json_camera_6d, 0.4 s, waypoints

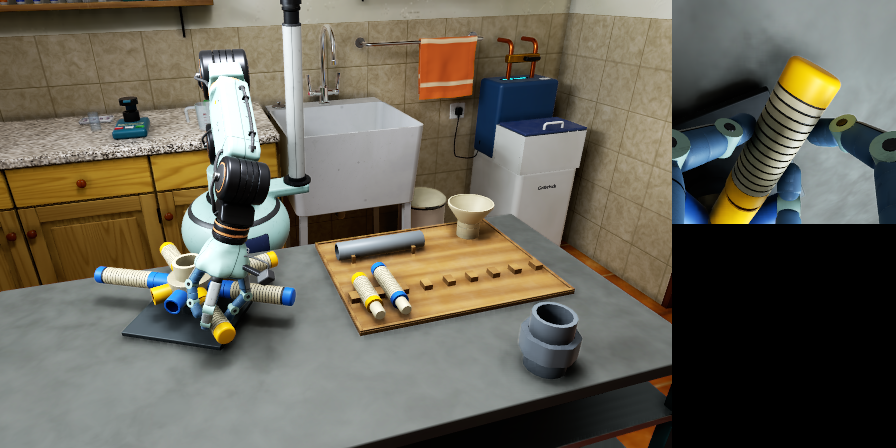R -221 163 864, -27 93 25, -81 -8 -58, 37, tips 0 -30 146, 21 14 145, -19 16 144. Base. Camera 594, -2 -90 -44
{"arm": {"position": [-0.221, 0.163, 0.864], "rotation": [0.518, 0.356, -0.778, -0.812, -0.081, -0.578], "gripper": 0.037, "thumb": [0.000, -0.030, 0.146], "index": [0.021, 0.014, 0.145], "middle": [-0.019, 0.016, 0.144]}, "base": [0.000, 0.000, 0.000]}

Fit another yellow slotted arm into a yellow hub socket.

{"arm": {"position": [-0.227, 0.160, 0.871], "rotation": [0.519, 0.364, -0.774, -0.811, -0.078, -0.580], "gripper": 0.022, "thumb": [0.000, -0.015, 0.141], "index": [0.010, 0.006, 0.139], "middle": [-0.013, 0.004, 0.140]}, "base": [0.000, 0.000, 0.000]}
